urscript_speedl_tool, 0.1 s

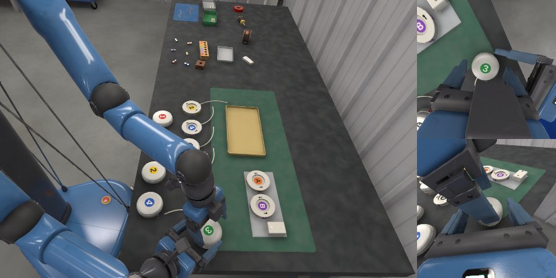R 40 674 255, 62 38 69, 75 -3 -66, 87. L 59 663 270, 24 96 -17, -64 2 -77, 84. Camera 729, 6 76 65, 100 -8 0

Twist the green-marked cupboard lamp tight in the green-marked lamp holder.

speedl(in_tool([-0.022, -0.002, 0.033, 0.00, 0.00, 0.00]), a=5) # right
rq_move(20) # right
speedl(in_tool([-0.007, 0.002, 0.032, 0.00, 0.00, 0.00]), a=5) # left
rq_move(26) # left
